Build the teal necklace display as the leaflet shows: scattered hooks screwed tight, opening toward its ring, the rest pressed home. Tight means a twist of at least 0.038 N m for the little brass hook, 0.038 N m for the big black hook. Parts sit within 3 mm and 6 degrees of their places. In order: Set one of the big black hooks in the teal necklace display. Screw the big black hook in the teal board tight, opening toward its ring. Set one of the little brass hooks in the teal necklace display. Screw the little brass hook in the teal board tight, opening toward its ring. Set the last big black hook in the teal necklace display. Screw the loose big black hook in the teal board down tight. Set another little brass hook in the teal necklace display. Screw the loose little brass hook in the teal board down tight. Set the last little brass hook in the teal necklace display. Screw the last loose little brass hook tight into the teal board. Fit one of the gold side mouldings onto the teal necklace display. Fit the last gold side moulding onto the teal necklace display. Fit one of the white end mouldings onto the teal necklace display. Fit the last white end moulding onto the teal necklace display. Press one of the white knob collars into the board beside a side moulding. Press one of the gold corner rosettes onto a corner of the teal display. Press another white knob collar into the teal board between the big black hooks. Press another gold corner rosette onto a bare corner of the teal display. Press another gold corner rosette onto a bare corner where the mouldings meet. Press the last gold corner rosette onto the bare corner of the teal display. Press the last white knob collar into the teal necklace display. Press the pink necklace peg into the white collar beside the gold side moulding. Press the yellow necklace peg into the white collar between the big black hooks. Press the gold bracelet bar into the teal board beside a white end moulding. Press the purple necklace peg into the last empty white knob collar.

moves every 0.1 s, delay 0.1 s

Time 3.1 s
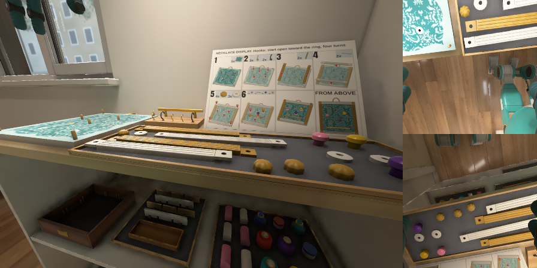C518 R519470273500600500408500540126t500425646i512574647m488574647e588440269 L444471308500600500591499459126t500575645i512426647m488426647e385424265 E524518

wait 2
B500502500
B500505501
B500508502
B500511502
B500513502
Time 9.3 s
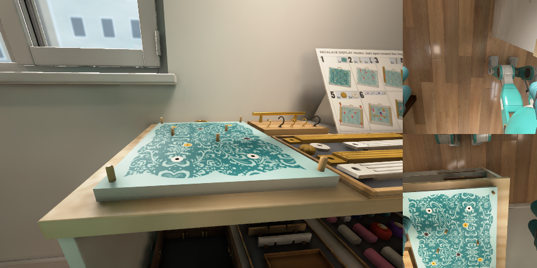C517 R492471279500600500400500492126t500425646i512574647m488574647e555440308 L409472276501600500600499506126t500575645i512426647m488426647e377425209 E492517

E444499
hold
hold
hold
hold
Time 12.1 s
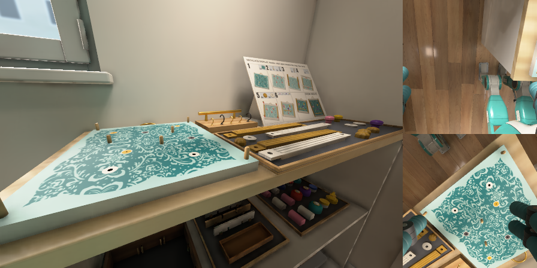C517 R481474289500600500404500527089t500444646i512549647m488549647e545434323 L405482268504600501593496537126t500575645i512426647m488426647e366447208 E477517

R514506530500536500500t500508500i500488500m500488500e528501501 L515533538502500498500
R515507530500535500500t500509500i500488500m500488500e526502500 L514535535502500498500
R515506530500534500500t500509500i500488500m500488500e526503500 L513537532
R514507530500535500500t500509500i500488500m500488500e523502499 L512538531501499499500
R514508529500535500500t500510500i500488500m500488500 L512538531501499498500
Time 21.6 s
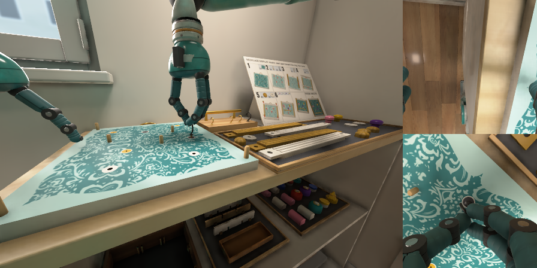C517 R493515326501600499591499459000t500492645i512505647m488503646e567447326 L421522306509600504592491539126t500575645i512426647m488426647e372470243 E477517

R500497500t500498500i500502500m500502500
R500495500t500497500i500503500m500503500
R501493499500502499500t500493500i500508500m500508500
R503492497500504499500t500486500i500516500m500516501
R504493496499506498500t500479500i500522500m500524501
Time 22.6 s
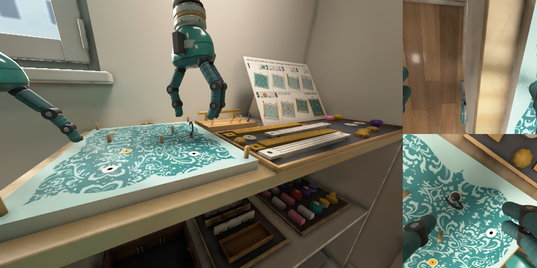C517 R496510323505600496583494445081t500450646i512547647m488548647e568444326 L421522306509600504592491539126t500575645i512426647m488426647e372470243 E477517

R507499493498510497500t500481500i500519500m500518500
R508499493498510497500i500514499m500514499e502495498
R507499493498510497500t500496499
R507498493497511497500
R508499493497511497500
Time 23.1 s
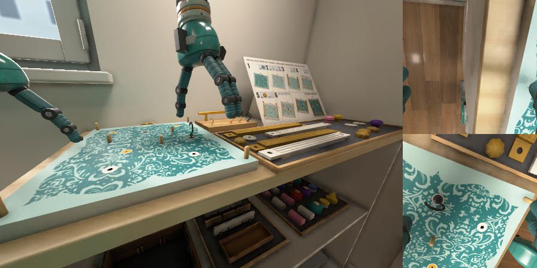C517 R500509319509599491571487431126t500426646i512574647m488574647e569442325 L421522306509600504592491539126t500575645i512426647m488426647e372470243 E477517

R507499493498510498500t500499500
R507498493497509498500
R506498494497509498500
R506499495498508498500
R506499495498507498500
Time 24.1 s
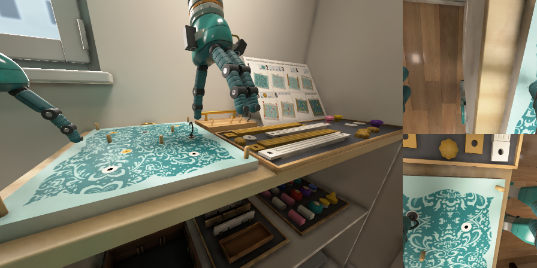C517 R506508313512597480548477415126t500425646i512574646m488574647e574442323 L421522306509600504592490539126t500575645i512426647m488426647e372470243 E477517

L500503500
L500510500
L500513500
L500510501
L500507500
hold
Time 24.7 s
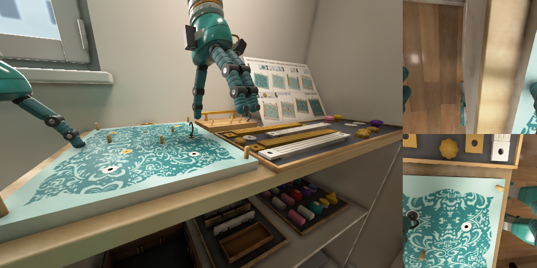C517 R506508313512597481548477415126t500425646i512574646m488574647e574442323 L421525306509599504592490539126t500576645i512426647m488426647e372472243 E477517

Lt500498501
L500505500499500501500
Lt500497501
hold
R500504500 L501505500t500497502
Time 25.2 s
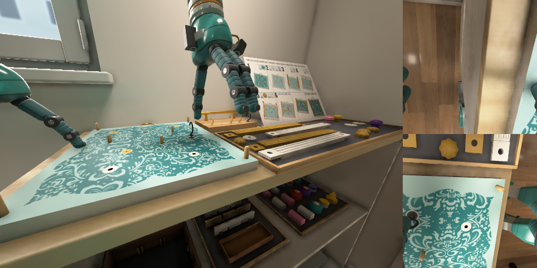C517 R506508313512597480548477415126t500425646i512574646m488574647e574442324 L421526306511599505591488538126t500577645i512426647m488426647e372472242 E477517

R501511500 L501507500t500496502
R501516501 L500509500
R500515501 L500510500
R499511497 L500511499t500495502
R498506492 L500512499
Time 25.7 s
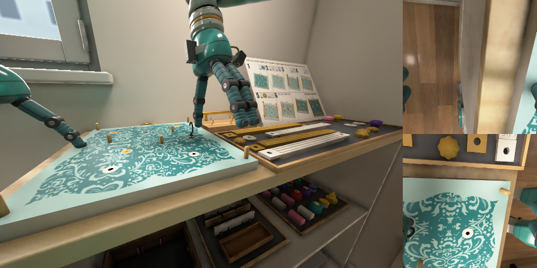C517 R506514313512597480548477415126t500425646i512574646m488574647e574445325 L421526307512599506591486538126t500577645i512426647m488426647e372473242 E477517

R496502489e496496500 Lt500494503
R491501490 L501512500t500493503
R487500495 L501512500
R486500501 L501513499t500492504
R487501507 Lt500492504
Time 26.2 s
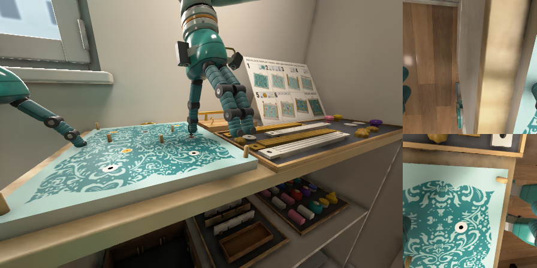C517 R503515308512597481548477415126t500426646i512574646m488574647e569444326 L421526307514599507591485538126t500577644i512426647m488426647e371473241 E477517

R490501511t500499499 Lt500491504
R496501514 L501513500
R501501515t500498499 L501514500t500490504
R506501514t500498499 Lt500490504
R511501511t500498499 Lt500490504
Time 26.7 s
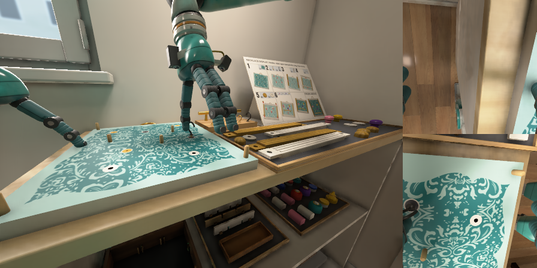C517 R499515313512597480548477415126t500426646i512574646m488574647e566445327 L421526307514599508591484538126t500577645i512426647m488426647e371473241 E477517

R514501505 Lt500489504
R514500499t500499500
R511500494 Lt500489504
R507501489t500501501 Lt500489504
R501501487
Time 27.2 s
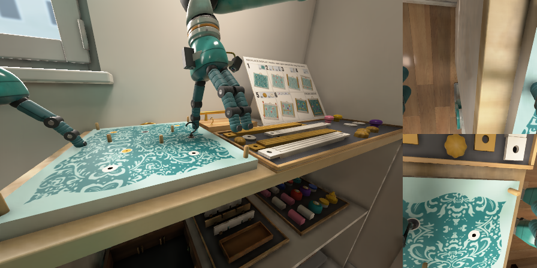C517 R506515314511597481548478415126t500422644i512574646m488574647e573445325 L421526307515599508591483538126t500576645i512426647m488426647e371473241 E477517

R495500488t500503501 Lt500488504
R490500491t500503501
R487501495e486496502 Lt500488505
R486501501t500501501
R487501507
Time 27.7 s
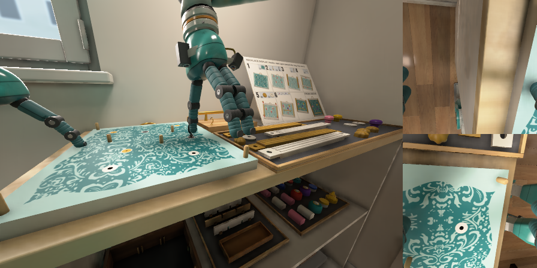C517 R503515308512597481548477415126t500426646i512574646m488574647e569444326 L421526307515599508591483538126t500576645i512426647m488426647e371473241 E477517

R490501511
R495501515
R501501515t500498499 Lt500487505
R506501514t500497498
R511501510t500497498
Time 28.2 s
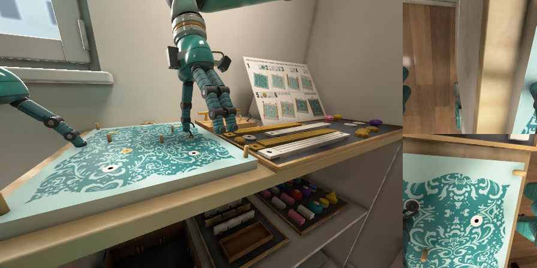C517 R499515313512597480548477415126t500427647i512574646m488574647e566445327 L421526307515599508591483538126t500576645i512426647m488426647e371473241 E477517

R514501505t500498499
R513501499
R511501493 Lt500487505
R507501489
R501501487t500502501
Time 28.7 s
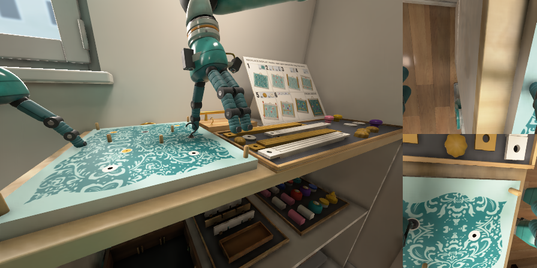C517 R506516314511597481548478415126t500423644i512574646m488574647e572445325 L421526307515599508591483538126t500576645i512426647m488426647e371473241 E477517

R498500490
R498500496t500502501 Lt500487504
Rt500502501
hold
L499514498
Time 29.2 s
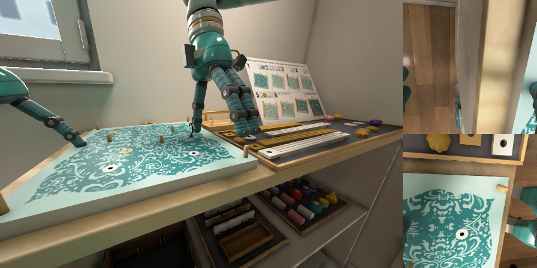C517 R506515310512597481548478415126t500425645i512574646m488574647e573445325 L421526307515599508591483538126t500575645i512426647m488426647e371473241 E477517

Rt500499500
hold
R499502502 Lt500486505
Rt500500499
R499501502
hold
Rt500499499
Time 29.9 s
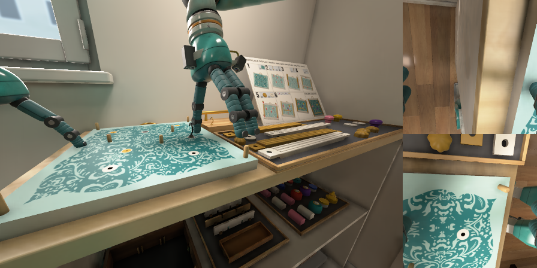C517 R506516310512597481548477415126t500426646i512574646m488574647e572445325 L421526307515599508591483538126t500576645i512426647m488426647e371473241 E477517

hold
R494501498
R489501496t500498500
R486500498
R486501503
R489501509
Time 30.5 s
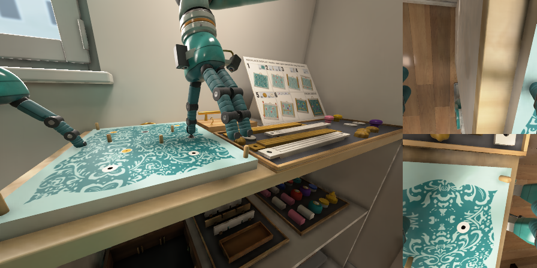C517 R502516309512597480548477415126t500424645i512574646m488574647e569445326 L421526307515599508591483538126t500576645i512426647m488426647e371473241 E477517

R493501513 Lt500485506
R498501515e500499500
R503501515e505498499
R509501512
R513502507t500499499 Lt500485505
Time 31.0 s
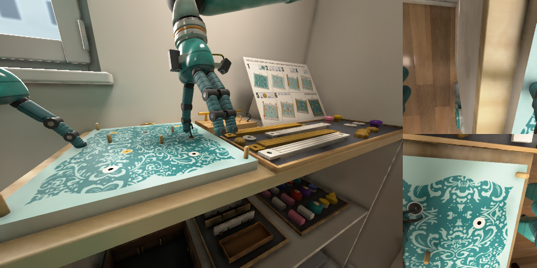C517 R500516314511597480548477415126t500425646i512574646m488574647e566445327 L421526307515599508591483538126t500575646i512426647m488426647e371473241 E477517

R513501501
R512501496t500501500
R509501491
R504501488t500502501
R498501488
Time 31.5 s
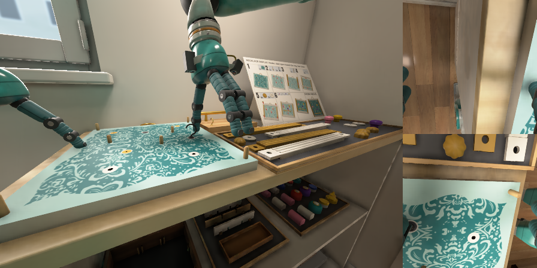C517 R506517314511597481548478415126t500423644i512574646m488574647e573446325 L421526307515599508591483538126t500575646i512426647m488426647e371473240 E477517

R492501489t500503501 Lt500486504
R488500493
R486500498
R486501504
R488501509
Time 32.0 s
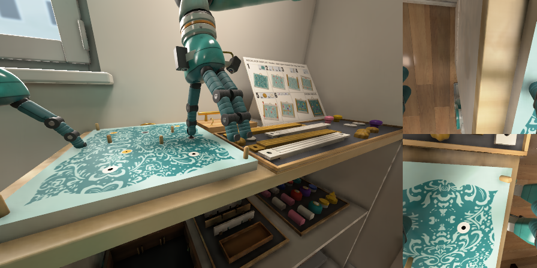C517 R502517309512597481548477415126t500426646i512574646m488574647e568445326 L421527307515599508591483538126t500575645i512426647m488426647e371473241 E477517

R493501513t500499500
R498501515t500498500
R504501514
R509501512t500498499
R513502507t500498499e513498497 Lt500485505
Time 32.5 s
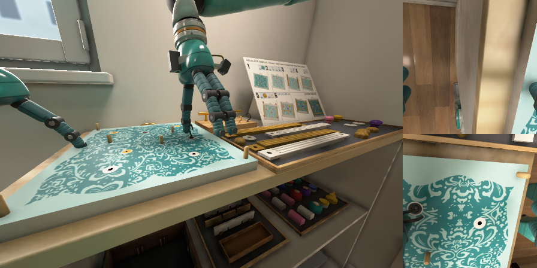C517 R500517314511597480548477415126t500426646i512574646m488574647e567446327 L421527307515599508591483538126t500575645i512426647m488426647e371473241 E477517

R514501501e514496496
R512500495
R509501491
R504501488t500502501
R501500488
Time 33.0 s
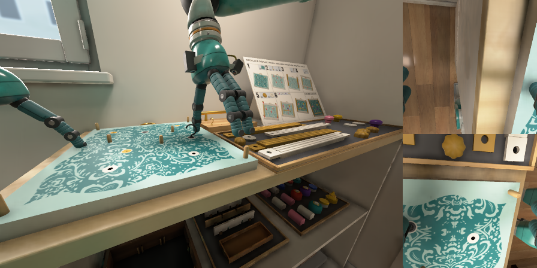C517 R506517313511597481548478415126t500423645i512574646m488574647e573445325 L421526307515599508591483538126t500575645i512426647m488426647e371473241 E477517

R498499492
R496500497t500502501 Lt500485506
R494501499
R494501500
R494501500499499501500
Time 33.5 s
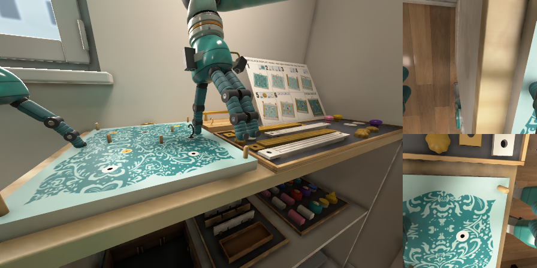C517 R506516309512597481547478415126t500426646i512574646m488574647e572445325 L421526307515599508591483538126t500575646i512426647m488426647e371473241 E477517

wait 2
Rt500498499
Lt500486504
Rt500497498
R497500501
R501500503t500496498
R504498506
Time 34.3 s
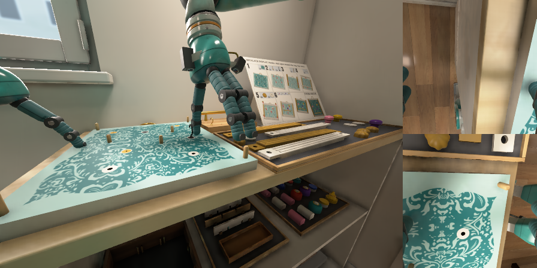C517 R505517309511597480547477415126t500427646i512574646m488574647e572445325 L421526307515599508591483538126t500575646i512426647m488426647e371473241 E477517

R504491509t500496498
R500484509t500499500
R498484510t500501501
R498489509
R499495506
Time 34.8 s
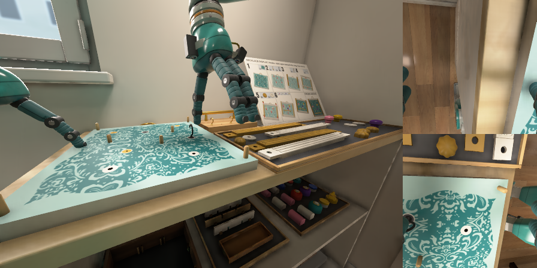C517 R506511312511597480548478415126t500423644i512574646m488574647e574443324 L421526307515599508591483538126t500575645i512426647m488426647e371473241 E477517

R499499503
hold
hold
R500501507501498500500t500505500i500495500m500496500
R500501513501495501500t500512500i500488500m500488500
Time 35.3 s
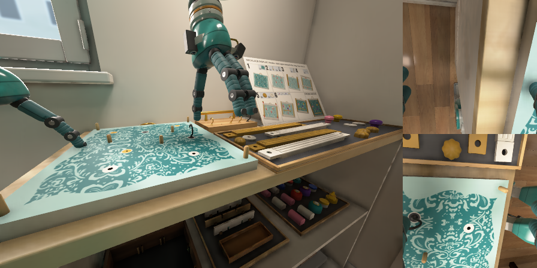C517 R506509314511597480549478416126t500425646i512574646m488574647e574443324 L421526307515599508591483538126t500575645i512426647m488426647e371473241 E477517

R500501517502493501500t500512500i500488500m500488500
R500501519502492501500t500510500i500489500m500489500e499499500
R500500520502492501500t500507500i500489500m500489500e499499500
R500500521503492502500t500506500i500488500m500489500
R500501521502491502500t500506500i500489500m500489500
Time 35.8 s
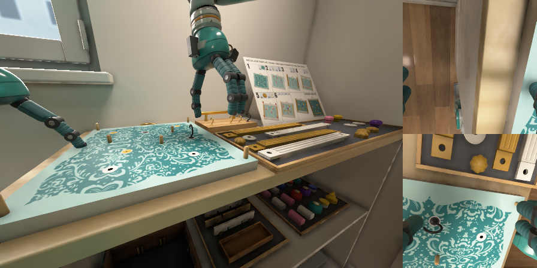C517 R506509324511598486560482422100t500440646i512556647m488557647e574443324 L421526307515599508591483538126t500575645i512426647m488426647e371473241 E477517

R500501521502491502500t500506500i500489500m500489500
R500501520502492502500t500507500i500488500m500489500 Lt500486505
R500501521503492502500t500508500i500488500m500489500
R500501521502492502500t500509500i500488500m500489500 Lt500485506
R501501520502492502500t500509500i500488500m500488500
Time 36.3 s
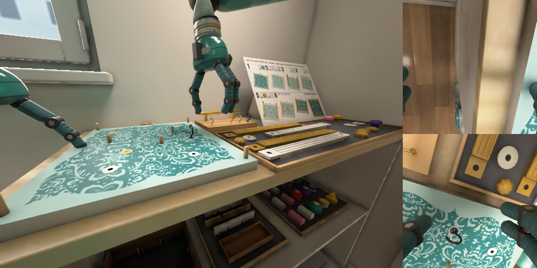C517 R507509335509599492573488433073t500450646i512539647m488541647e574445324 L421526307515599508591483538126t500575645i512426647m488426647e371473241 E477517

R501501521502491502500t500509500i500488500m500488500
R500500521502491502500t500508500i500488500m500488500
R500500521502492502500t500511500i500488500m500487500 Lt500485505
R500501520502492502500t500511500i500487500m500487500e500500500
R500502521502492502500t500512500i500494500m500489500e499499500
